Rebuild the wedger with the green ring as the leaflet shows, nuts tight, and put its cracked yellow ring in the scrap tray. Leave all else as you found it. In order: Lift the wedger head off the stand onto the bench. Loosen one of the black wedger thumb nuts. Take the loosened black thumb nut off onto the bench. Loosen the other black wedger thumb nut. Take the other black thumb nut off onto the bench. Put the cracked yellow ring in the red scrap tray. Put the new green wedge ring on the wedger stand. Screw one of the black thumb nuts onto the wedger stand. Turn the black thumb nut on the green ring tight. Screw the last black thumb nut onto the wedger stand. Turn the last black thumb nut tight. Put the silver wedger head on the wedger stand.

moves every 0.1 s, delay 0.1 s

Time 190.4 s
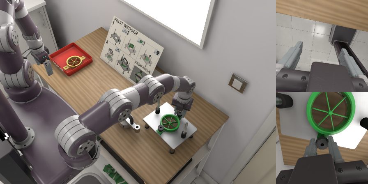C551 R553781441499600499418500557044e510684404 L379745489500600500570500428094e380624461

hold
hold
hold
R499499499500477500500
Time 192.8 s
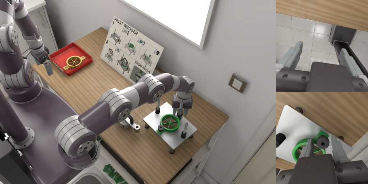C551 R553781441500600500598500520045e509684404 L378745489500600500569500428094e380624461

R500499499500445500500
R500499498500445500500
R499499498500446500500
R499499499500445500500
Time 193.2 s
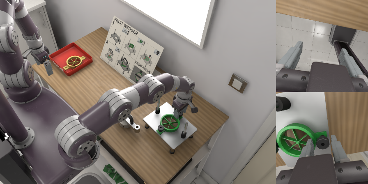C551 R553781441500600500562500579045e510684404 L378745489500600500569500428094e380624461

R499499499500445500500
R500499499500445500500
R500499499500448500500
R499499499500468500500
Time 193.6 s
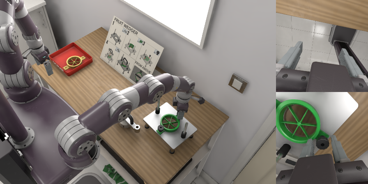C551 R553781441500600500482500598045e510684404 L378745489500600500569500428094e380624461

R499499499500488500500
hold
R500499498500500500460
R499499498500501500460
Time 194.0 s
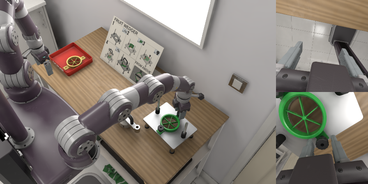C551 R553781441500600500477500597030e510684404 L378745489500600500569500428094e380624461

R499499499500501500470
R499499499500500500500
hold
hold
R499499499500522500500
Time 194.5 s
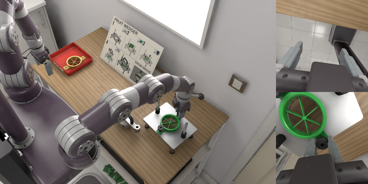C551 R553781441500600500477500597030e510684404 L379745489500600500569500428094e380624461

R499499499500545500500
R499499498500554500500
R500499498500555499500
R499499498500555499500
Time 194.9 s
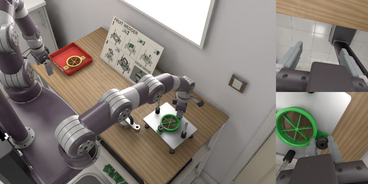C551 R553781441499600500546501589030e510684404 L379746489500600500570500428094e380624461

R499499498500555499500
R499499497500555499500
R499499497500555499500
R499499497500555499500
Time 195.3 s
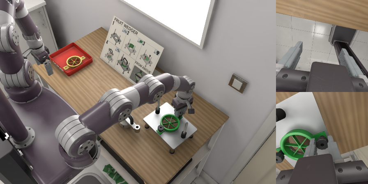C551 R554781442499600500598501519030e510684404 L379746489500600500570500428094e380623461

R499499497500555499500
R498499497500555499500
R498499497500555499500
R498499497500555499500
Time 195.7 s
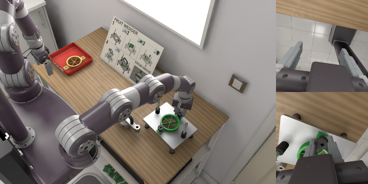C551 R554781442499600500587501451030e510684404 L379745489500600500570500428094e380623461

R498499497500555499500
R497499497499555499500
R497499497499555499500
R497499497499555499500
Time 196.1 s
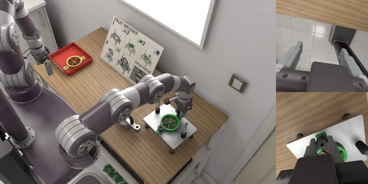C551 R554781441500600500526500403030e510684404 L379745489500600500569500428094e380623461

R497499497499555500500
R497499498500554500500
R497499498500555500500
R497499498500555500500
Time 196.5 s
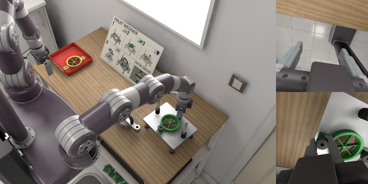C551 R554781441500600500449500414030e510684404 L379745489500600500569500428094e380624461

R497499499500555500500
R497499499500555500500
R497499499500556499500
R497499499500556499500
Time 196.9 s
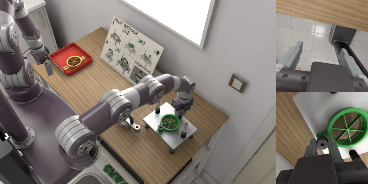C551 R554781441500600499403499475030e510685404 L379745489500600500570500428094e380624461

R498499499500556500500
R498499499500557500500
R498499499501553499500
R498499498501534500500
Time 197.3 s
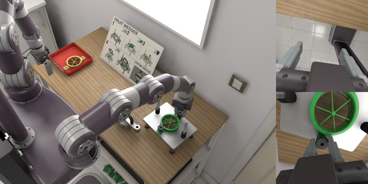C551 R554781441500600499414500551031e509685404 L379745489500600500569500428094e380624461

R498499498500514500500
hold
hold
R499499499500501500518
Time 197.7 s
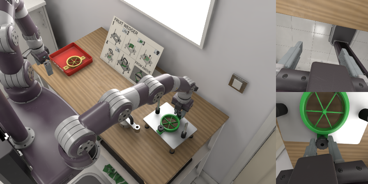C551 R553781441499600500420500560033e510685404 L379745489500600500569500428094e380624461

hold
hold
hold
R499497499
R497485498500496500500
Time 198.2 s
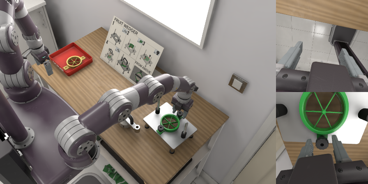C551 R553781441499600500421500561049e510685404 L378745489500600500569500428094e380624461

R493473496500491500500
R481469492500484500500
R468472488500477500506
R457480486500473500500e484450501 Le500500499
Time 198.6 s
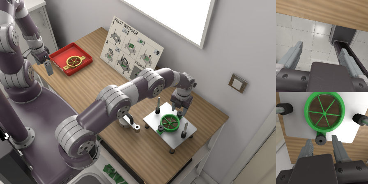C551 R546770439500600500410500543055e507667404 L379745489500600500570500428094e380624461

R450487486499472501500
R447494491499473501500
R446499496500474501500
R445501501500474501500
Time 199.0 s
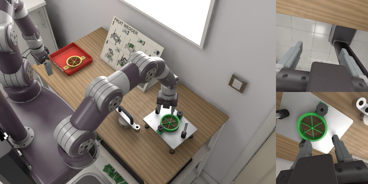C551 R525767435501600500400501506055e498652406 L378746489500600500570500428094e380624461

R445501504499474501500
R446502508499475501500
R446503512500475501500
R447504514500474501500
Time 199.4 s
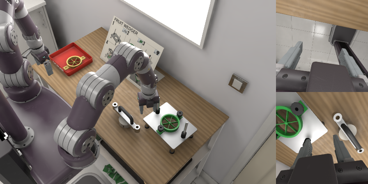C551 R503768439501600499405501470055e485649412 L378746489500600500569500428094e380624461

R450506514500474501500
R457508512500476501500
R465509510501480501500
R479505506501488501500
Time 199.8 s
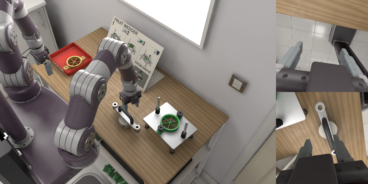C551 R487770444501600499418500442055e474650417 L378746489500600500569500428094e381624461

hold
R499500499500499501500
hold
hold
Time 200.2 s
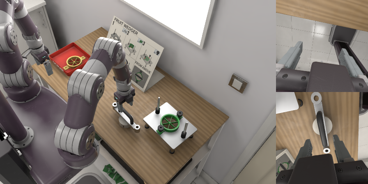C551 R483771446500600499423500437055e473651418 L378745489500600500569500428094e381624461

R499515498501500500488
R498530497
R499534496
R500530498
